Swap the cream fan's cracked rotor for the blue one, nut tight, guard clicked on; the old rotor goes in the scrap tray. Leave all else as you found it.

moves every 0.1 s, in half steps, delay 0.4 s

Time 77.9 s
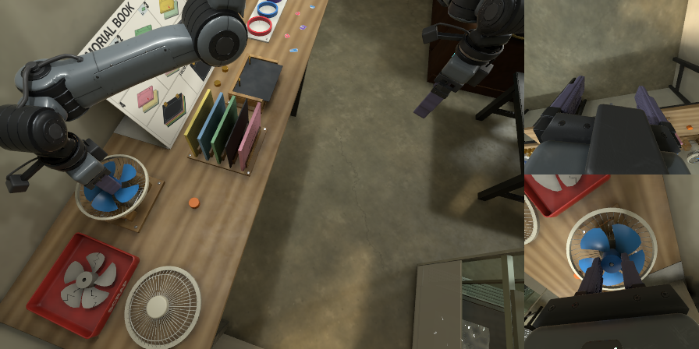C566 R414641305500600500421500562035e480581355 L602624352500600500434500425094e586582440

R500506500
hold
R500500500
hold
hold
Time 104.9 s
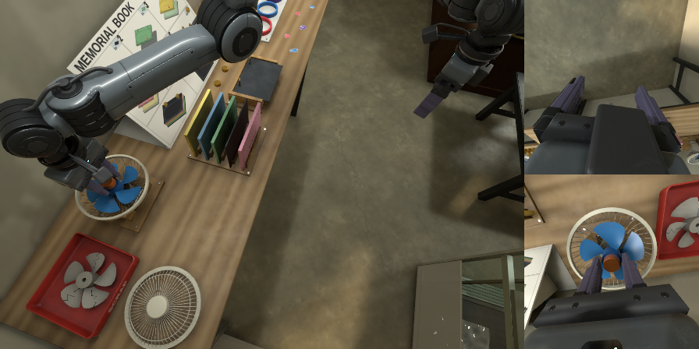C566 R414640306500600500488500401037e487583359 L602624352500600500434500425094e586582440

R500500500502394499500
R497500499499402498500
R501500502499422498500
R500500500500446500500
R500500500500474500500
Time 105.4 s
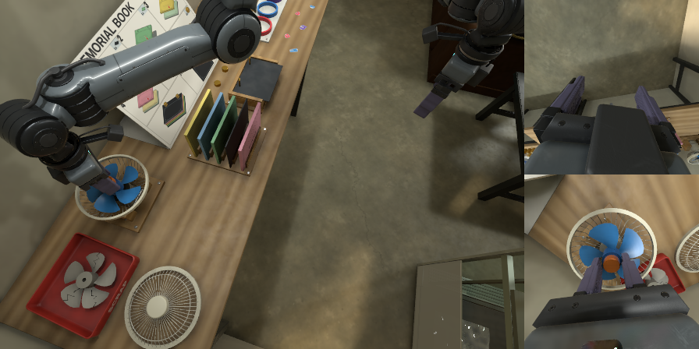C566 R414640305499600501579501439037e484582357 L602624352500600500434500425094e586582440

R500500500
hold
hold
R500500500500500500463
hold
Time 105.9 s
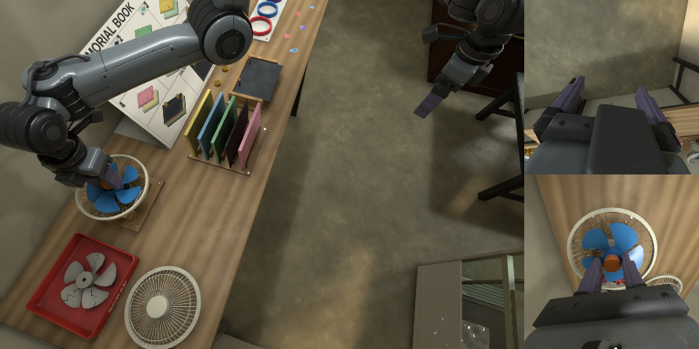C566 R414640305500600500599500488037e482582356 L602624352500600500434500425094e585582440

hold
hold
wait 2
R500500500500504500500
R500500500500536500500
R500500500500576500500
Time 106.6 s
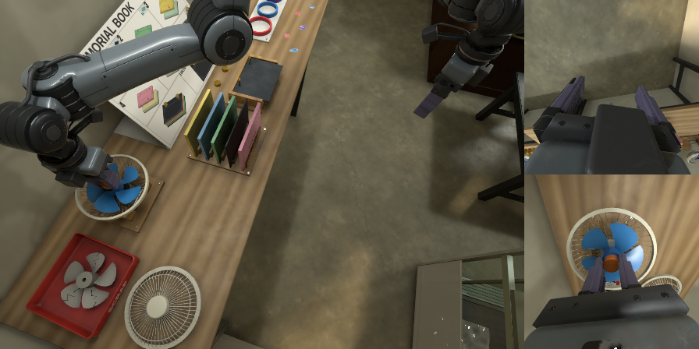C566 R414640305500600500599500488027e482582356 L602624352500600500434500425094e586582440

R500500500500596500500
R500500500500602500500
R500500500500602500500
R500500500500600500500
R500500500500600500500
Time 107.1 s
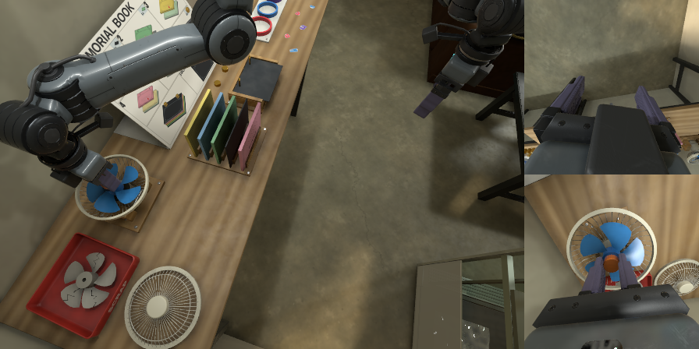C566 R414640305500600500582500443027e485582357 L602624352500600500434500425094e586582440

R498500501500600500500
R498500501500602500500
R498500501500602500500
R498500501500600500500
R498500501500600500500
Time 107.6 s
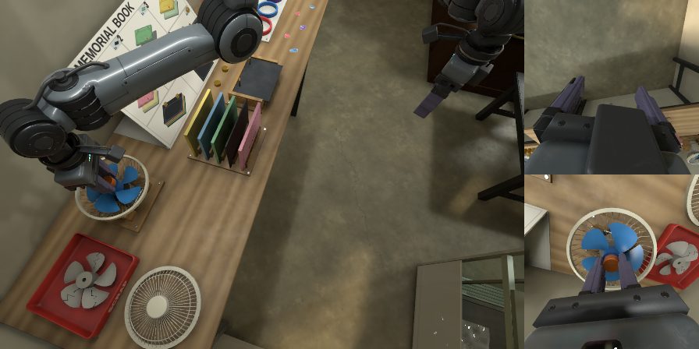C566 R414640305500600500498500400027e487583359 L602624352500600500434500425094e586582440

R498500501500600500500
R498500501500600500500
R498500501500600500500
R498500501500602500500e495498496
R498500501500602500500
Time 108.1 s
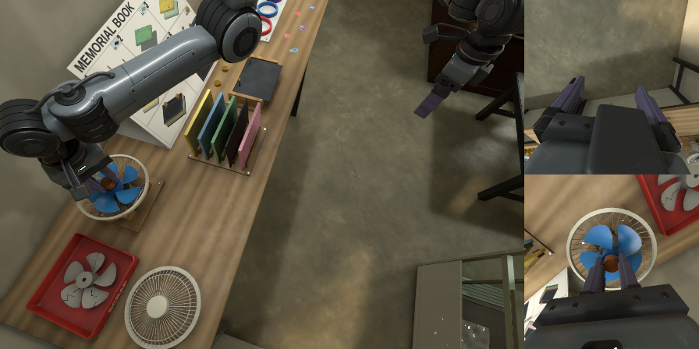C566 R414640305500600500416500446027e486583359 L602624352500600500434500425094e586582440

R500500500500600500500
R501500502500600500500
R501500502500602500500
R500500500500602500500
R497500499500602500500
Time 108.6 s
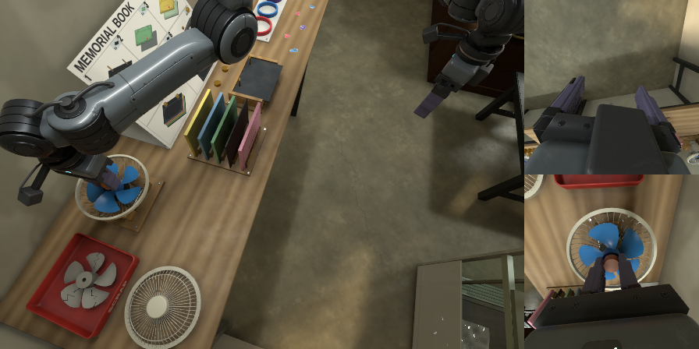C566 R414640305500600500408500540027e483582357 L602624352500600500434500425094e586582440

R498500501502586499500
R498500501499568498500
R500500500500540500500
R500500500500514500500
hold
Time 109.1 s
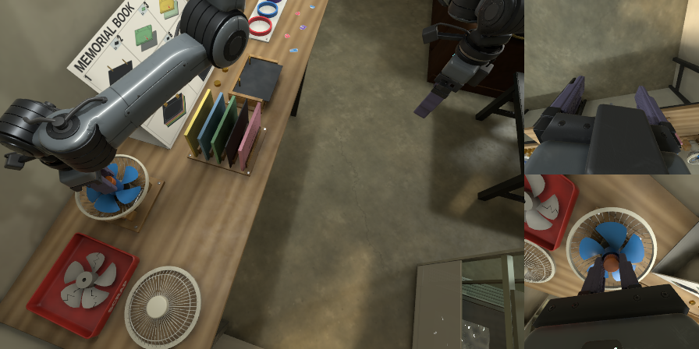C566 R414640305500600500477500597028e480580352 L602624351500600500434500425094e586582440

hold
R501500502500528500500e497500499
R501500502500552500500
R498500501500550500500
R498500501500538500500e496496493
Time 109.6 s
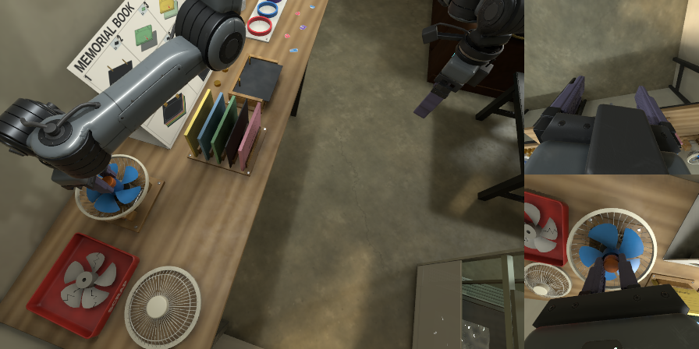C566 R414640305500600500494500600026e479580350 L602624352500600500434500425094e586582440

R498500501502522499500
hold
hold
hold
hold
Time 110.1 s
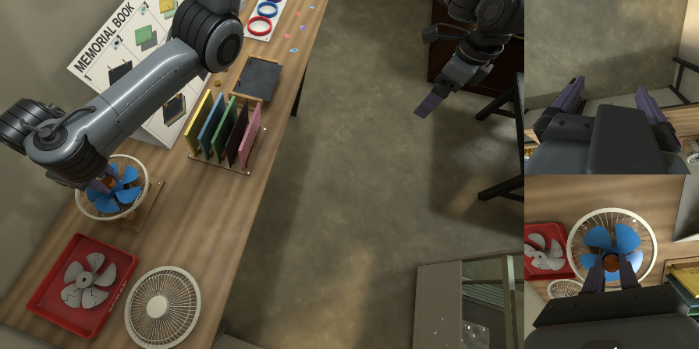C566 R414640305500600500529500596027e478579348 L602624352500600500434500425094e586582440

R500500500500500500533
hold
hold
hold
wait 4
R500500500500476500500
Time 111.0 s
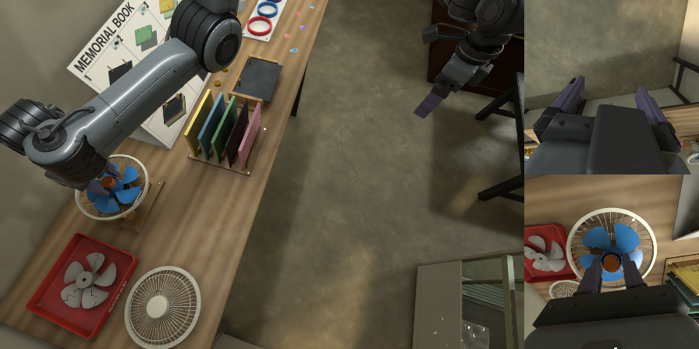C566 R414640305500600500530500595052e478579348 L602624352500600500434500425094e586582440

R500500500500432500500
R501494502500426500500
R498482501500458500500
R500468496500480500500
R505452488498482501500e473496537
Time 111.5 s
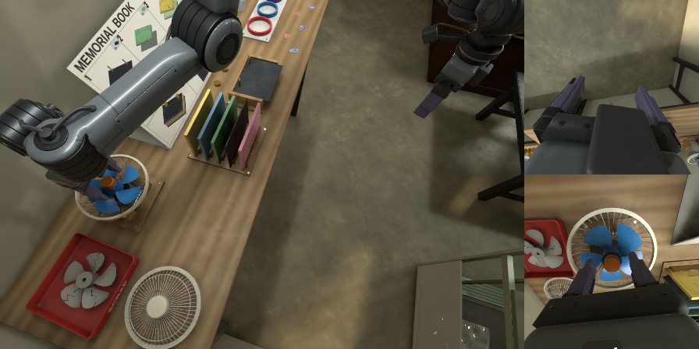C566 R414640305500600500506500600060e478580350 L602624352500600500434500425094e586582440

R517456469500478500500e478496522
R531472442500472500500e487494489
R538486419499470498500e499494463
R542494413499470498500
R543500412500472500500
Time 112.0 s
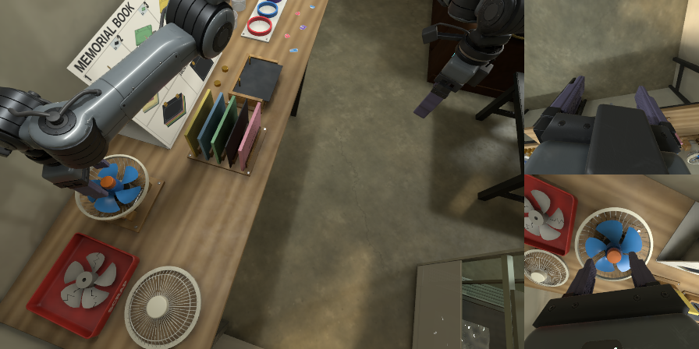C566 R415631302500600501476499597060e473579359 L602624352500600500434500425094e586582440

R543500412500472500500
R542498410500470500500
R543500412498470501500
R543500412497472499500
R545500411499470498500
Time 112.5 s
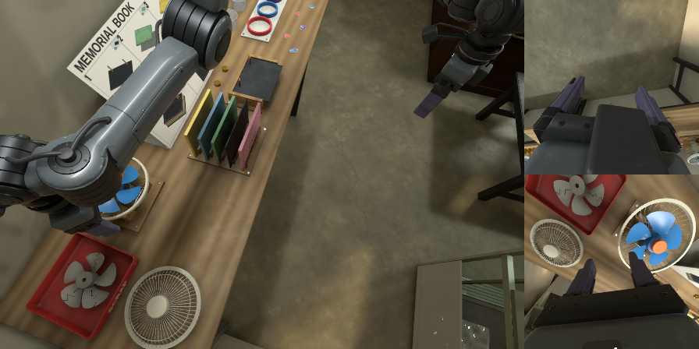C566 R427629278500600501449499586060e475577345 L602624352500600500434500425094e586582440

R541506416500470500500
R538518422498468501500
R532534437498468501500
R524552454498468501500
R514564469498470501500
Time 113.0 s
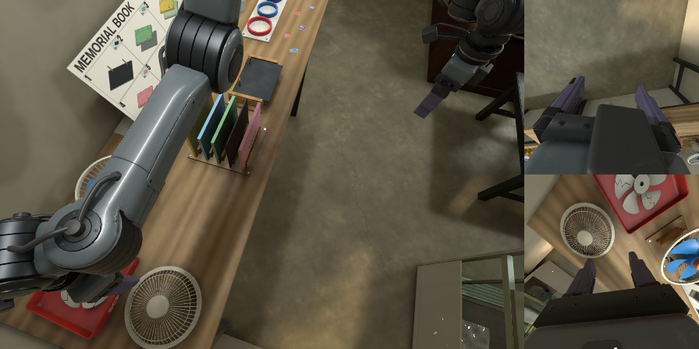C566 R438630254500600501427500568060e481570325 L602624352500600500434500425094e586582440

R509570483500474500500
R503560494497480499500
R500542500497488499500
R499526503500494500500
R500510500
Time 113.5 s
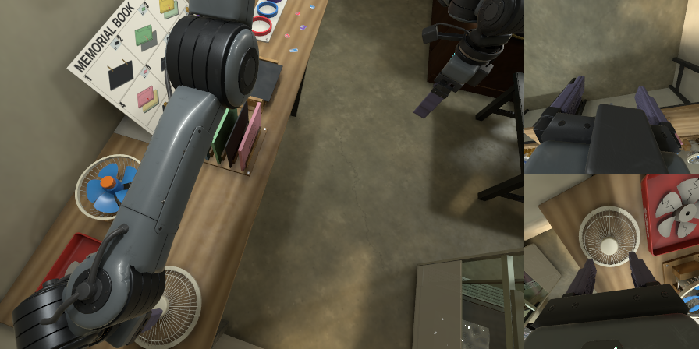C566 R444644241500600501410499543060e485561313 L602624352500600500434500425094e586582440

hold
hold
hold
hold
hold
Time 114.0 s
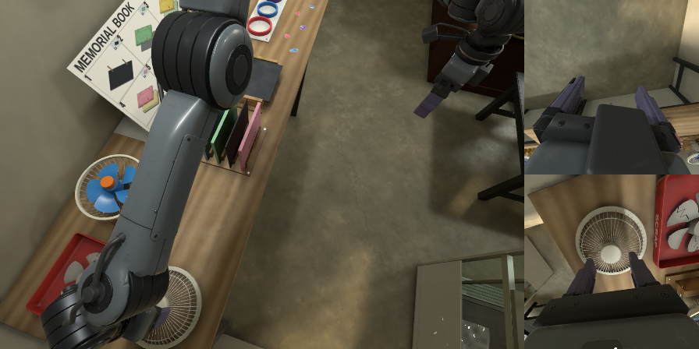C566 R444651241500600500407500538060e484560311 L602624352500600500434500425094e586582440

hold
R500506500e498510508 L500504500
R500518500e500524507 L500518500e500518500
R499534503e502536503 L501534502e500534500
R500542500e501542502 L500542500e500542500
R500538500e501542502 L500538500e500540500
R499526498e503530501 L500526500e500530500
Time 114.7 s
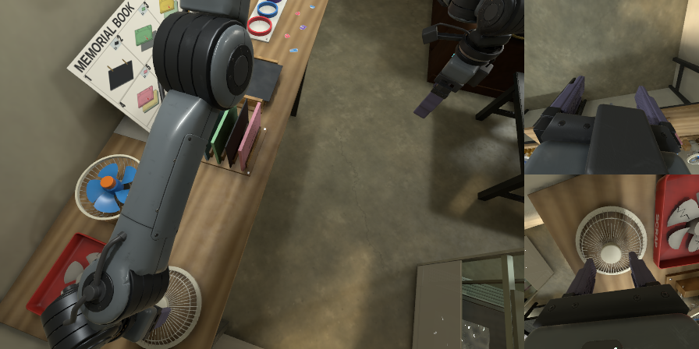C566 R444652241500600500407500538060e483562312 L602625351500600500434500425094e586583440

R499512498 L500510500
hold
R500500500
hold
L500502500
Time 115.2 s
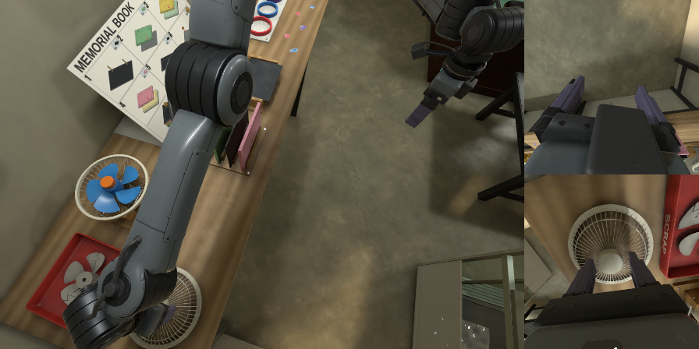C566 R444661241500600500407500538060e484571312 L602634352500600500434500425094e586592440

R500500500500500500460
R500500500500500500460
R500500500500500500460
R500500500500500500460
R500500500500500500460
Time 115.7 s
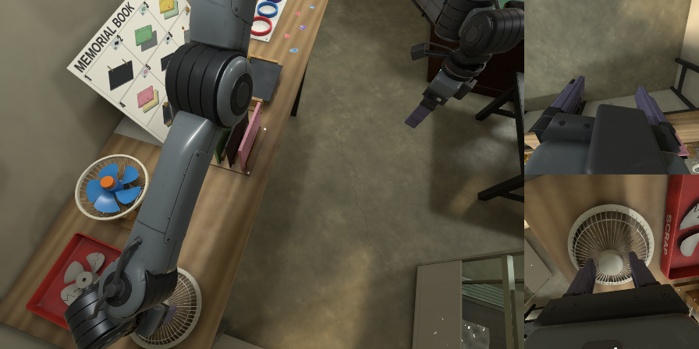C566 R444661241500600500407500538060e484571312 L602634352500600500434500425094e586592440

R500500500500500500490
R500496500500500500490
R500486500500500500490
R500470500
R500446500
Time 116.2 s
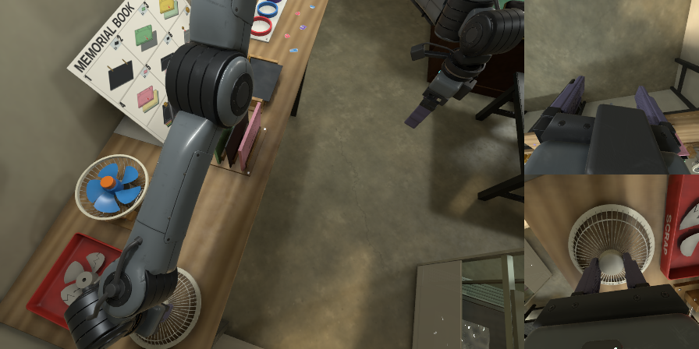C566 R444661241500600500407500538042e484571312 L602634352500600500434500425094e586592440

R498424501
R497408502
R494402510
R487404526
R479416547
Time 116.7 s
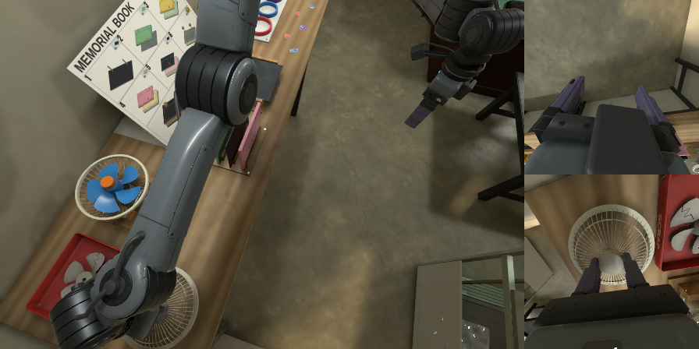C566 R444649241500600500407500538042e485574316 L602634352500600500434500425094e586592440

R468438568
R458460583e459528575
R454480592e469528578
R454494595e476524577
R454498595500500500500e481520574
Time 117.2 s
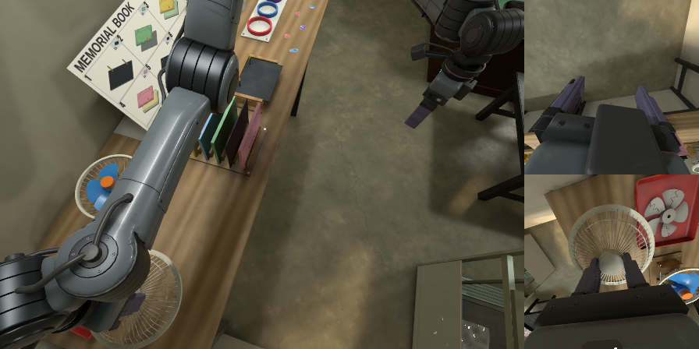C566 R440625251500600500407500538042e475580329 L602634351500600500434500425094e585592440

R452500596
R452502596
R453502593
R453500593
R455504589
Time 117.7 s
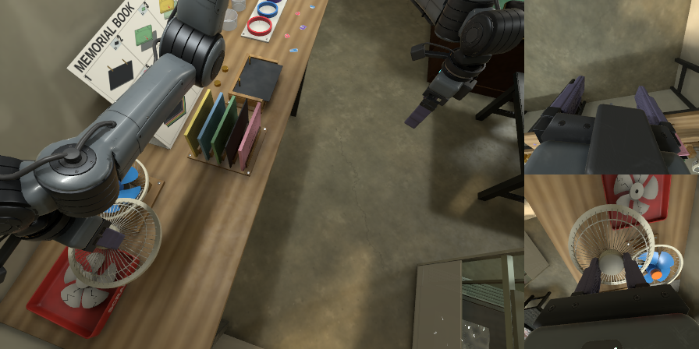C566 R427622277500600499407500538042e470587350 L602634352500600500434500425094e585592440

R465522574
R475540552
R489540525
R497528506
R500514500
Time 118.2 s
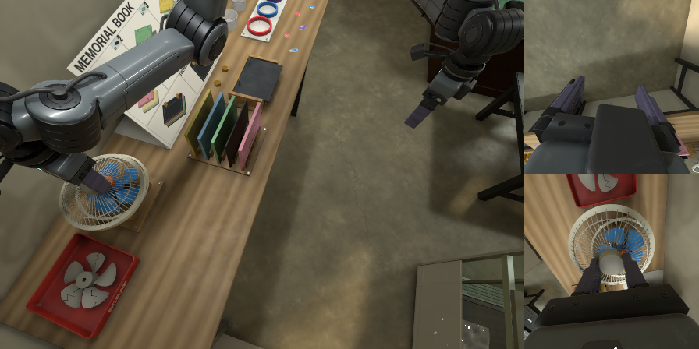C566 R415625302500600500407500538042e471589365 L602634352500600500434500425094e585592440

hold
hold
R499500498
hold
hold
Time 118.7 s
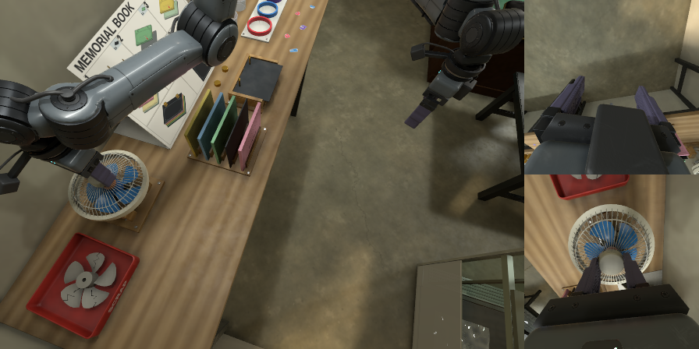C566 R414631306500600500407500538042e475591365 L602634352500600500434500425094e586592440

hold
R501502502
R499506503
R499508503
R500510500
R502510499
R502510499
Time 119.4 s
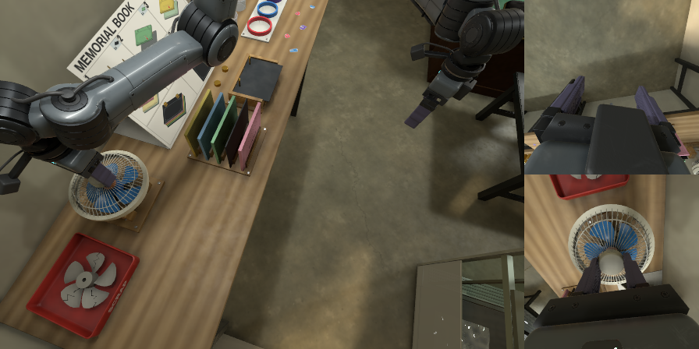C566 R414632306500600500407500538042e475591365 L602634352500600500434500425094e586592440

R500510500
R501514502
R501518502
R501522502
hold
